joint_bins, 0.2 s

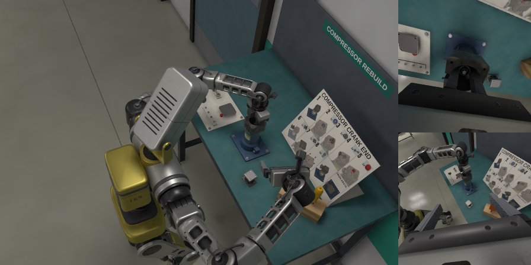R joints 0 120 20 104 -14 64 -54, 393 -228 1252, 28 76 -59, 94 -34 0, 110. L joints 87 23 -81 71 -95 96 48, 539 123 967, 0 0 -100, 0 -100 0, 25. Torso joints 405. Base. Camera -154 -715 2343, 26 52 -81, 91 -41 3

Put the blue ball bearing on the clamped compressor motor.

128 128 128 128 128 128 128 255 128 128 128 129 128 128 128 80 128 128 128 128
